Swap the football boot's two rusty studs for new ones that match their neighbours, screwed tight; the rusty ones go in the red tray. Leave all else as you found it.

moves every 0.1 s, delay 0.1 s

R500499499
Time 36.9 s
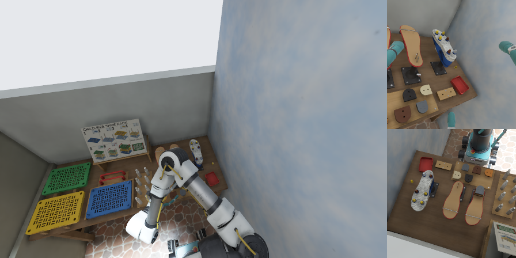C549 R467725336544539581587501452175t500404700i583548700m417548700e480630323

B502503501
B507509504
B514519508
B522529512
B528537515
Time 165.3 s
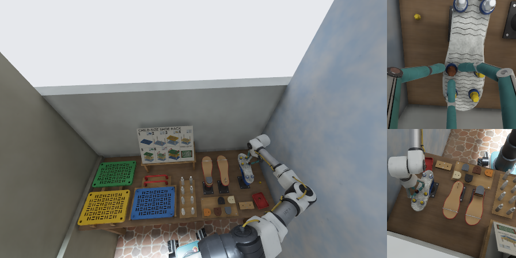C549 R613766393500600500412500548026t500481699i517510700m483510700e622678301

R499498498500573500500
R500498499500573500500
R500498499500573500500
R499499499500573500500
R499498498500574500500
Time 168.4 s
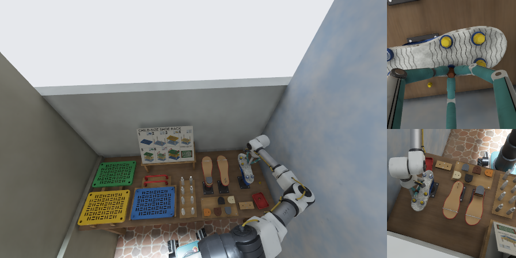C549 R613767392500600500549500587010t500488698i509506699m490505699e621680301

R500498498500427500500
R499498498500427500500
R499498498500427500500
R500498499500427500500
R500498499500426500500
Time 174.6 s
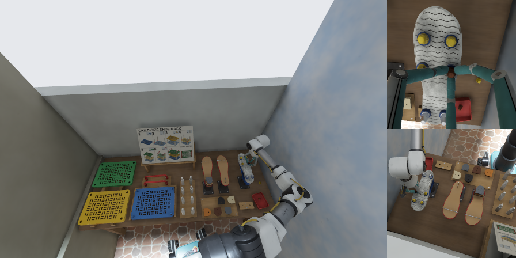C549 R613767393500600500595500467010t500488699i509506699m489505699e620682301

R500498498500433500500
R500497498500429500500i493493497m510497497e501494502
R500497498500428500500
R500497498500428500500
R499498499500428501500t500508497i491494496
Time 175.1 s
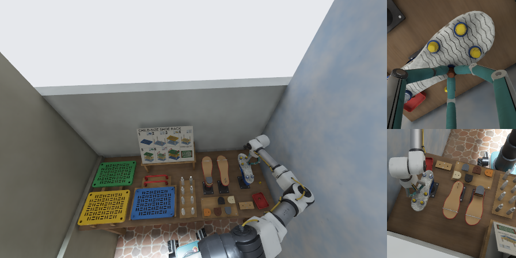C549 R613767392500600500582500557010t500488699i510506699m490505699e621680301

R499498499500428501500t500509497i489493495m511495496
R499498499500428500500
R499497498500428500500t500509496i489492495m512494495
R500497498500428500500t500510496
R500497499500428500500m513494495
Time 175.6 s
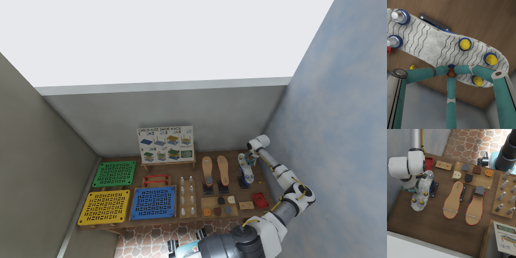C549 R613767393500600500491500600010t500488699i510506699m490505699e621679301

R500497499500428500500i488491495
R499497499501428500500
R499497498501428500500
R499497498501428500500
R499497499500428500500e498498503
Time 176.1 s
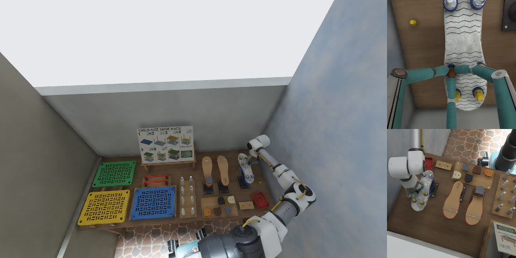C549 R613767392500600500409500542010t500489699i510506699m490506699e622678301

R499497499500428500500
R499497499500428500500
R499497499501428500500
R499497498501428500500
R499497498501431499500
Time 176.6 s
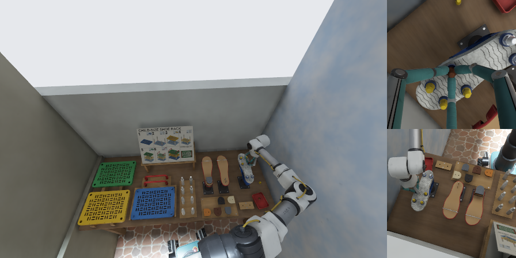C549 R613767393499600500418499442010t500489698i510506699m490506699e622677301

R499498498500446499500
R499499498500465500500
R499497499500483500500t500509497i486492494m512492495
R499495498
hold
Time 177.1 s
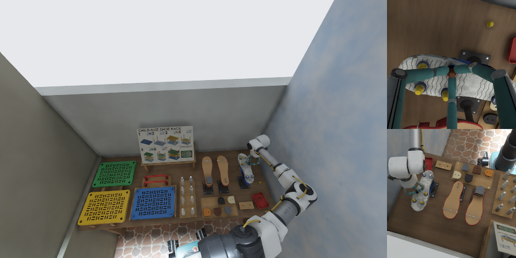C549 R613766393500600500476500403010t500489698i511505699m491507699e622676301

R499496498
R499497499500500500500
Ri486494494m511491495
hold
hold
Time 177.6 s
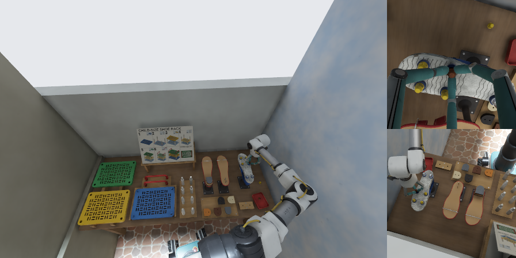C549 R613765393500600500478500403010t500489698i510505699m490506699e622676301

R499493498
R500487496501501499500
R504483489504504498500m513492494
R509484478508509496500t500505499i492495497m509495497
R517489462513515494500
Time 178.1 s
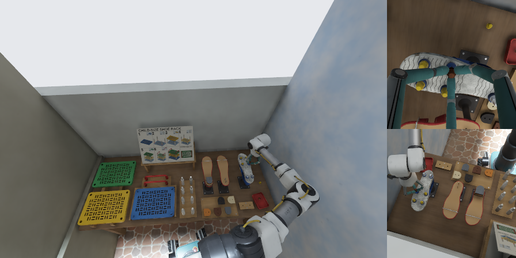C549 R613763392501600501476501403010t500489698i509506699m490505699e623674299

R522496448517521493500
R525503437519526494500i492496497m509495496e521418447
R524511431517528497500
R520521430513529500500
R516531431508528503500
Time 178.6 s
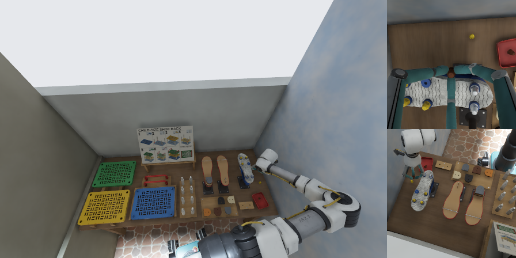C549 R623762373515597522450526417010t500488699i510505699m490505699e633645280

R511541436503527504500
R507547441499526504500t500507498i491496497m510495497
R503552446493524504500t500508497i490495496m510494496
R501554450489523503500
R500555457486521503500
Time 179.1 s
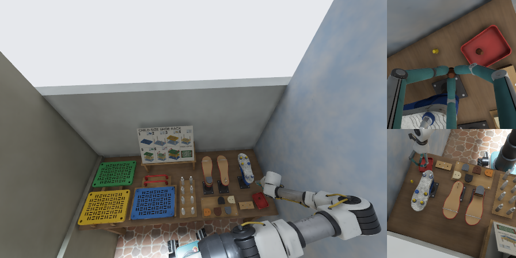C549 R628779347519596519422527444010t500488699i510506699m490506699e634639276

R501552463486518502500t500507498m511494496
R500542474489513502500
R501530484493508501500
R500516492
hold
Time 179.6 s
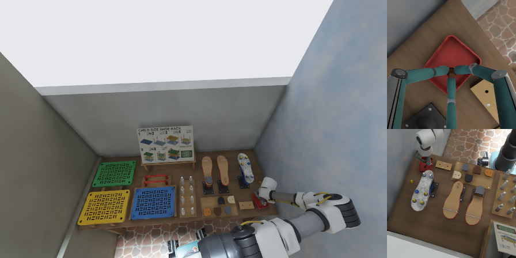C549 R629799331517598498409515461010t500489699i510506699m490506699e633652281

hold
hold
R500502499
R501507499
R503513499
R504517499
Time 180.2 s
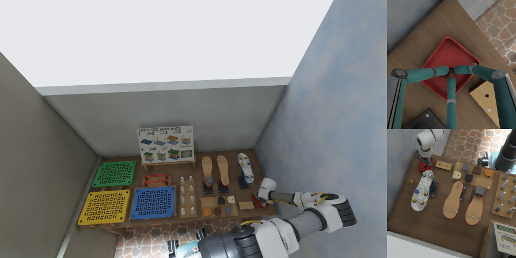C549 R629802331517598497409515461010t500489699i510506699m490506699e633655282

R503517499
R502513498t500505499i493496498m508495497
R501507498t500502499i497499499m503498499
Rt500499500i501500500m499500500
R500500499t500499500i501501500m499501500
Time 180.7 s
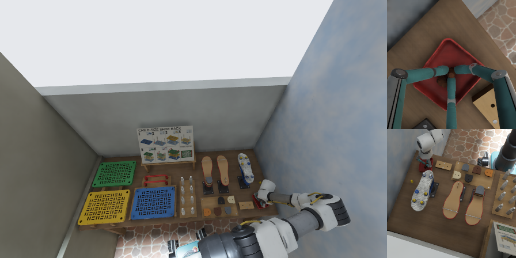C549 R631809331517598497409515461011t500488699i510506699m489506699e632660283

Rt500498500i501501500m498501500
Rt500498500i502501500m498501500
Rt500498500
Rt500498500i503501500m498501500
Ri502501500
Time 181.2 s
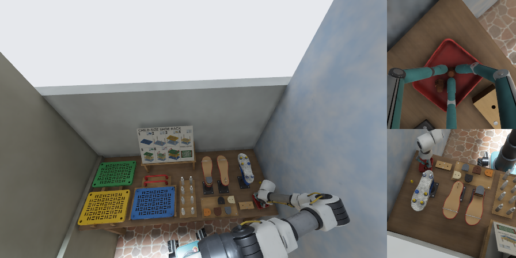C549 R631809331517598497409515461017t500485699i513508700m487508699e632660283

Rt500499500
hold
Rt500499500
hold
hold
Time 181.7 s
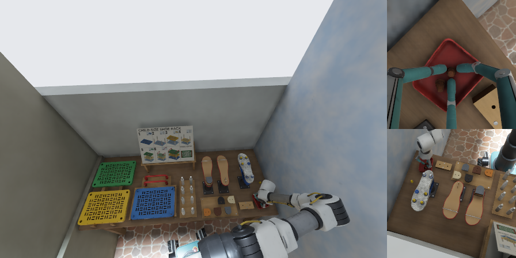C549 R631809331517598497409515461021t500483699i515508700m485508699e632660283

hold
hold
hold
hold
hold
R499493499t500498500i502501500m498501500
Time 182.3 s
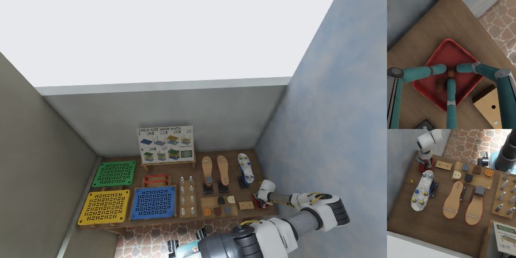C549 R631809331517598497409515461021t500483699i515508700m485508699e632660283

R499487500501501499500
R500481505504506499500
R501480510507513500500
R504484520512522500500
R508488529515531501500
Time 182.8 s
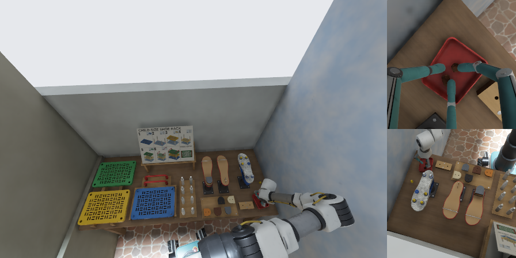C549 R631804333518598500406517471025t500481699i516509700m483509699e633656282

R511493539517539504500
R515495547516546506500
R517498554511550510500
R518499557506552512500
R517500554500548514500
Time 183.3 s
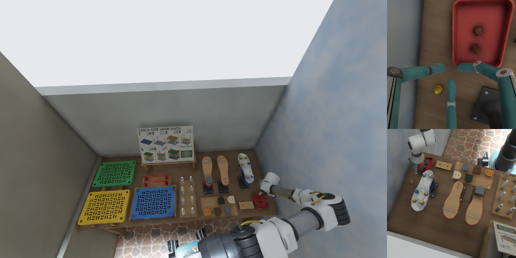C549 R638802353515598510406510534025t500481699i516509700m483509699e632659284

R514500546496542514500
R508501533494530512500e480536530
R503502521495520508500e482529526
R500501510497510504500
hold
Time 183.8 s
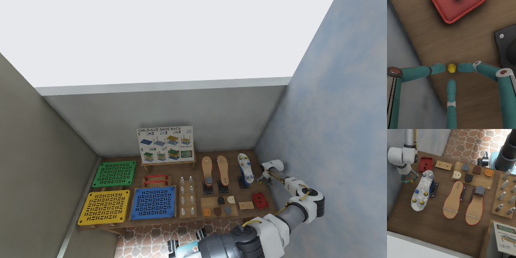C549 R642803368500600501434500575025t500481699i516509700m483509699e626673293

hold
hold
hold
R500505499500496500500
R500512499500492500500
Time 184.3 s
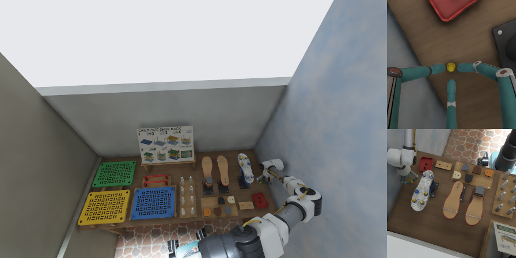C549 R642804369500600500435500576025t500481699i516509700m483509699e625675295

R500518499500492500500
R499518499
R499512498
R499505498
R499500498
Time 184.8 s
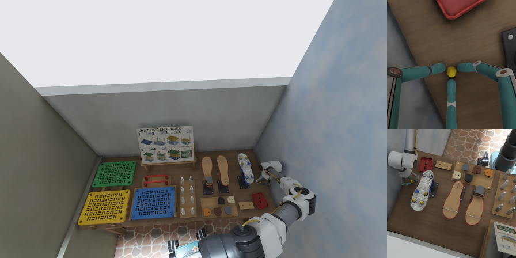C549 R642810369499600500429500571025t500481699i516509700m483509699e623680297

hold
hold
Rt500504500i495497500m504498500
R499498499
Rt500504500i495497500m504498500
Rt500504501i497498500m504498500
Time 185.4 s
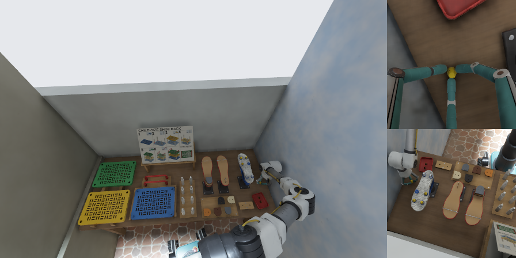C549 R642811369500600500429500571017t500485699i512507700m487508699e623680297

Ri498499500m504498500
Rt500501499i497498499m502499499
Rt500504497i491495496m507496497
Rt500509496i487492494m512493495
Rt500510497i487493495m513493495
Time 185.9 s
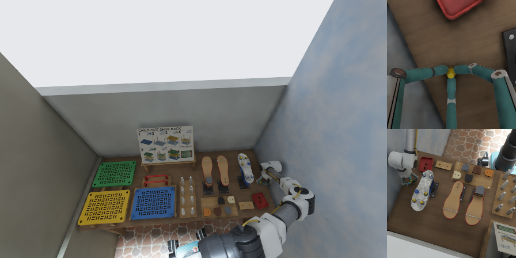C549 R642811369500600500429500571011t500487698i509505699m489506699e623680297

Rt500506499i492495497m508495497
hold
Rt500505498
hold
hold
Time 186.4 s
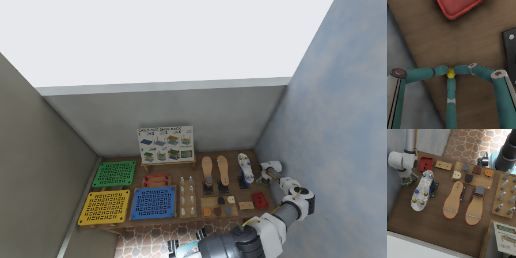C549 R642811369500600500429500571010t500487699i509505699m489506699e623680297

R498491499501499499500
R498483500502496498500
R495472502505488495500
R490465504509478492500
R486461507511468488500
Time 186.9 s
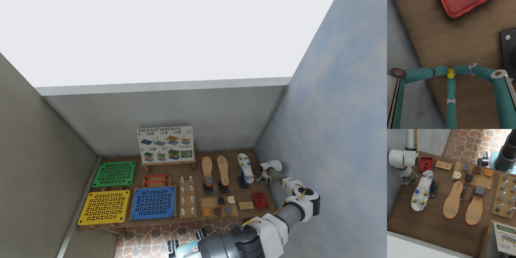C549 R642805370503600503424500565010t500487698i509505699m489506699e625677295

R482459509512460485500i491495497m509495497
R479457513510454484500t500507498i490494496m511495496
R477455515506450483500t500508497i488493495m512494495
R477453517501446483500t500509497m513493495
R476452519497444484500
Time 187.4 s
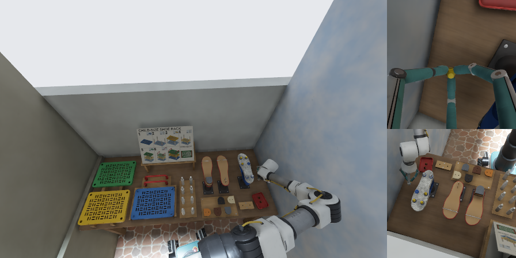C549 R635788377517596523402515509010t500488698i509505699m490506699e631662287

R476454520492442486500
R474459520489442488500
R474464519486443491500
R473470518484445494500
R474475517483448497500
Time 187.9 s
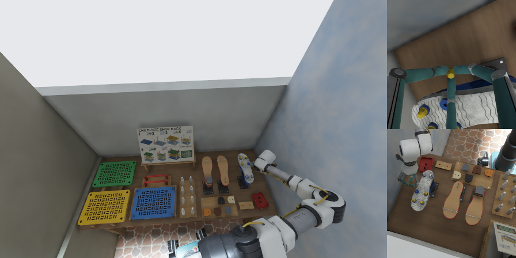C549 R625770386514596523432526432010t500488698i509505699m490506699e631659287

R475479516483451499500
R478484513485458501500
R481488510487465502500
R486493507490473502500
R489497506493479502500t500505499i492495497m508495497e487512521
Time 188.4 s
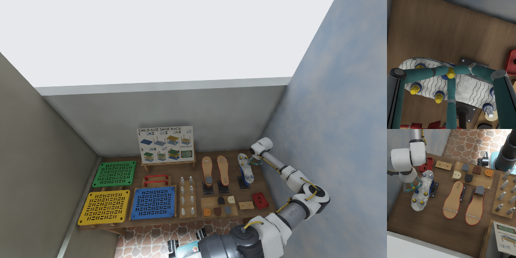C549 R616764391503600507487507401010t500488698i509505699m490506699e627667296

R492502504495484502500
R493505503496488502500
R496505501
R497503499
hold
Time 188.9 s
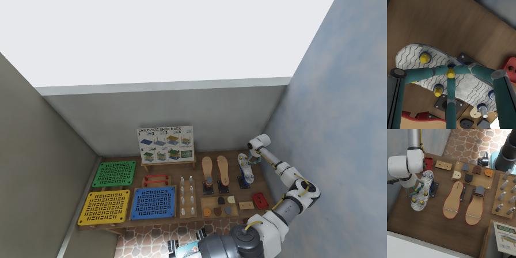C549 R613765393500600500507500400010t500487699i509505699m490505699e623671302

hold
hold
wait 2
R500500498
R500501497
hold
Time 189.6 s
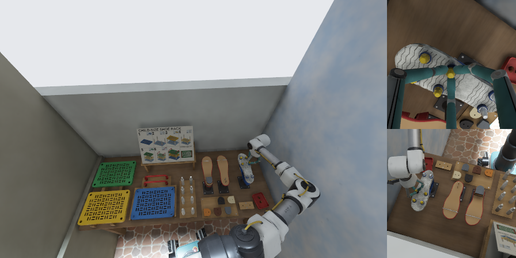C549 R613765393500600500507500400010t500487699i509505699m490505699e622671302

R499501498
hold
R499501498
hold
R499500498
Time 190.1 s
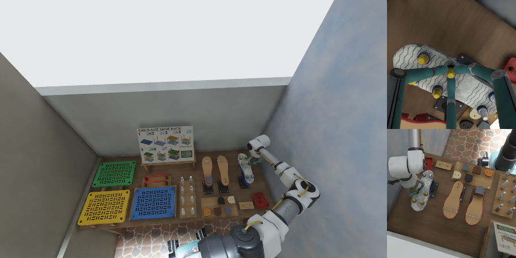C549 R613766392500600500507500400010t500487699i509505699m490505699e622671302

R499499499
hold
R499499499500499500500
hold
hold
hold
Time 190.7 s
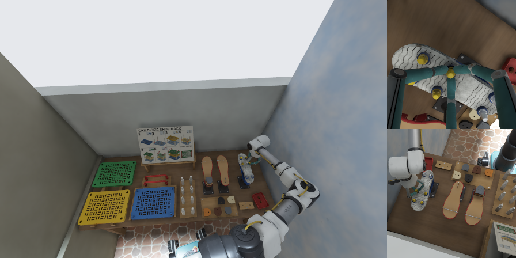C549 R613767392500600500508500400010t500487699i509505699m490505699e622671302

hold
hold
R499500498
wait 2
R499498499500513500500t500507498i490494496m510494496
R499497499500528500500t500508497i489493495m512493495
R498496499500547500500t500509497i488493495
R498497499500560500500t500505498i492496497m507494497
R498497499500568499500
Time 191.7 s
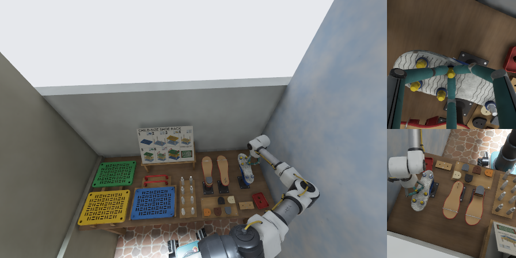C549 R613767392500600500481500402010t500487699i510504699m490506699e622672302

R498497499500571500500t500506498i490495496m509493496
R499497499500572500500t500508498i488494496m510492496
R499497499500572500500t500509497i487494495m511491495
R499497500500572500500e498501502
R499497500500572499500
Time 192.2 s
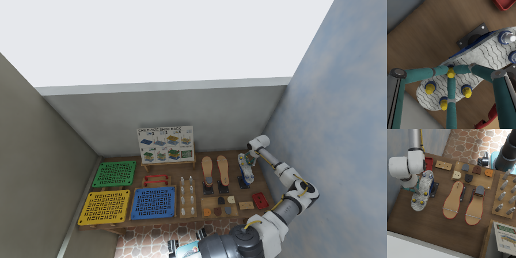C549 R612767392500600500407499464010t500487699i510504699m490506699e622673302

R499497500500573499500
R499497500500573500500
R500497500501573500500
R500497499501572500500
R500497499500572500500
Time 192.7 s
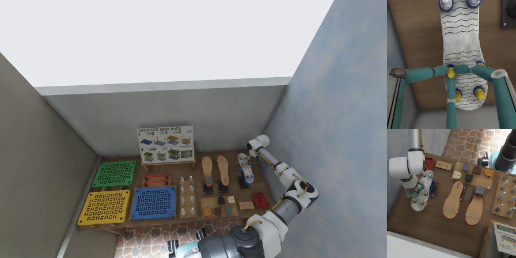C549 R612767393500600500423500564010t500487698i510504699m490505699e622673302

R500497499500572500500e498501503
R500497499500573500500
R501497499500573500500
R501497498500573500500
R500497498500572500500
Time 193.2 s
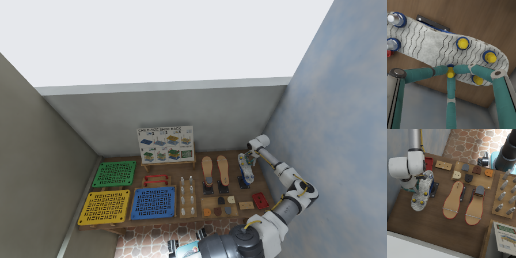C549 R613767393500600500518500598010t500487699i510504699m490505699e622673302

R500497498500572499500
R500497498500572499500
R500497498500573500500
R500497498500573500500e499499500
R500497497500573500500
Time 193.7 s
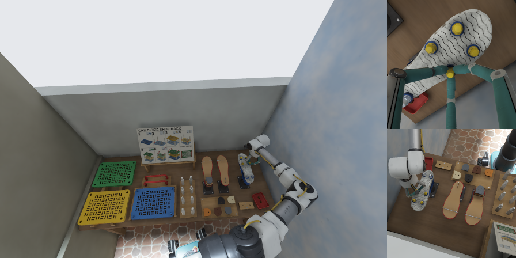C549 R613767393500600500594500533010t500487699i509504699m490505699e622674302

R499497497500569500500t500507498i490496496m508494496
R499497498500553500500t500502499i497499499m503498499
R499497498500534500500t500499500i501500500m499500500
R499497498500517500500t500499500i501501500m499501500
Rt500499500i501501500m499501500
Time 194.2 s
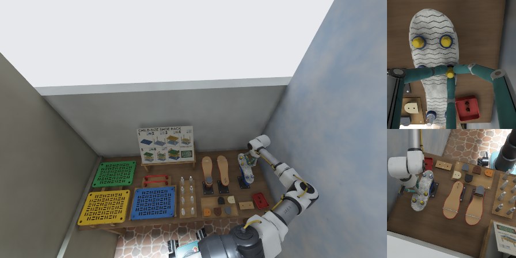C549 R613767392499600500586500448012t500485699i510504699m489506699e622674302

Rt500498500i502501500m498501500
Rt500496500i503502500m497501500
Rt500497500i505503500m497502500
Rt500499500i504503500m497502500
R498498499500493499500
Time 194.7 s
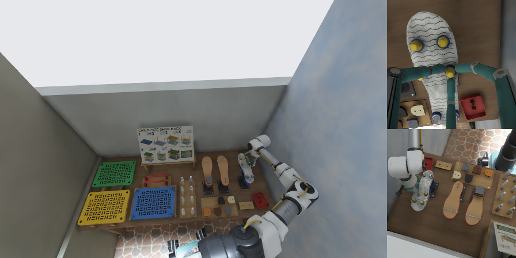C549 R613766392499600500582500443021t500481699i514507699m485508699e622674302

R498497499500481499500i501502500m499501500
R498496499500463500500t500499500
R498495499500446500500
R499496499501435500500
R499497499501429500500
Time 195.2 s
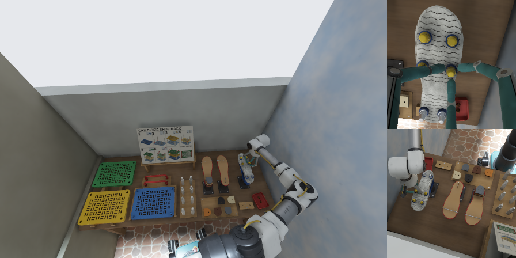C549 R613766392500600499597500475025t500481699i517510699m484509699e622674302

R499498498500427500500
R499498498500426500500
R499498498500426500500
R499498499500426500500e498500504
R499498498500427500500
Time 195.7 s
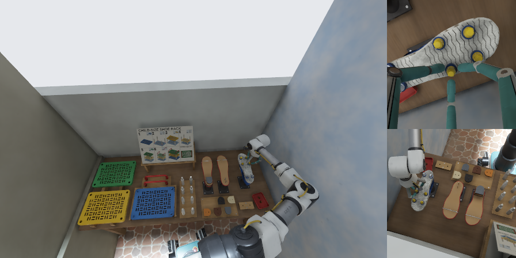C549 R613766393500600500569500572026t500480699i517510699m484509699e622673302

R499498499500427500500
R499498499500427500500
R499499499500426500500
R499499498500426500500
R499498498500426500500
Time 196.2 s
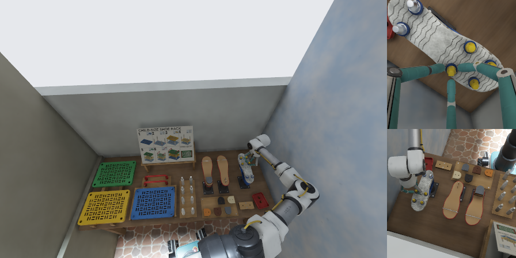C549 R613765393500600500470500595026t500480699i517510699m484509699e622673302

R499498498500426500500e498499504
R499498499500427500500
R499498499500427500500
R499498499501427500500
R499498498501426500500
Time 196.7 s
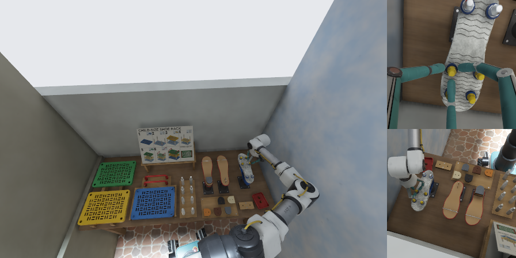C549 R613766393500600500402500519026t500480699i517510699m484509699e622672302

R499498498501426500500
R499499498500426500500
R499500499500426499500
R499501499500426500500
R499501498500427500500e498499503
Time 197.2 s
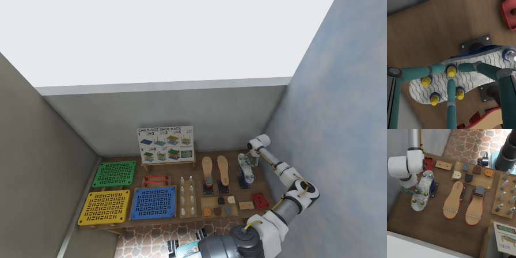C549 R613766393500600500437500422026t500480699i517510699m484509699e622672302

R499501498500437500500t500504500i496498500m504498500
R499500498501455500500t500509500
R499499499501474500500t500503500i496498500m504498500
Rt500504500i496498500m504498500
Rt500500501i499499500m501500500
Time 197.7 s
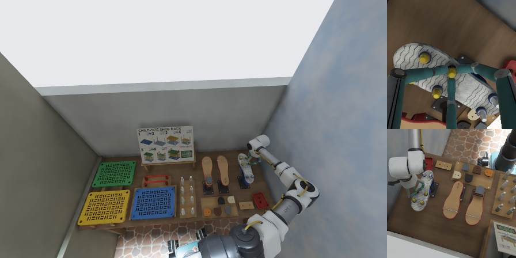C549 R613767393500600500513500401015t500487699i513508699m487507699e622671303

Rt500505499i495497498m505497498
Rt500507497i492495496m509495496
Rt500505498i494496497m507496497
R499498498500502500500t500505498i493496497m508496497
R499497498500513500500
R499497498500527500500m508495497
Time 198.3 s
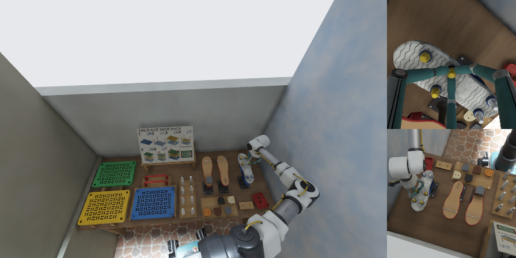C549 R613767393500600500516500401011t500489699i510506698m489506699e622671302

R499498498500545500500t500506498i492496497
R500498498500559500500m508494497
R500498499500568500500i491496497
R499498499500572500500t500507498
R499498499500572500500i490496497
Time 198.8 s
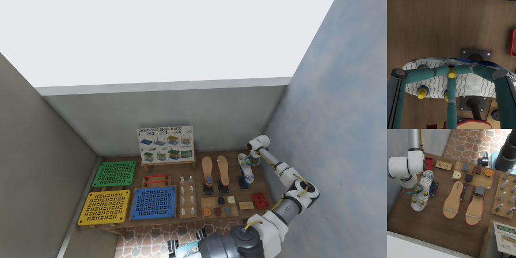C549 R613767392500600500454500411010t500489699i511505698m490506699e622672302

R499498498500572500500t500507498i489495496m510492496
R499498498500572500500t500508497i488495495m511492495e498502504
R499498499500573500500
R499498499500573500500
R499497499500573500500i488495496
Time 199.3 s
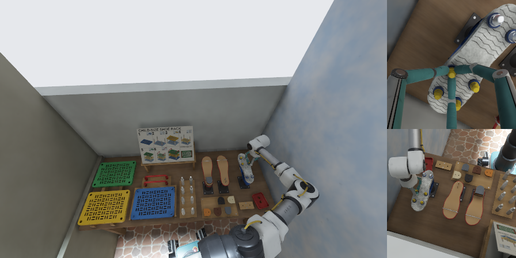C549 R613767392500600500400500496010t500489698i510506698m490506698e622672302

R499497499500572500500
R499498499500572500500
R499498499500572500500
R499497499500573500500e498501503
R499498499500573500500
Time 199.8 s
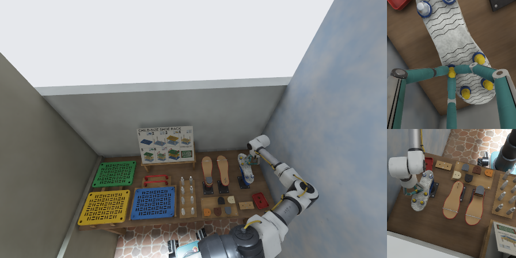C549 R613767393500600500448500585010t500489698i511505699m490506698e622673302

R499498499500573500500
R499498499500572500500
R499497499500572500500
R499497499500572500500
R499498499500573499500
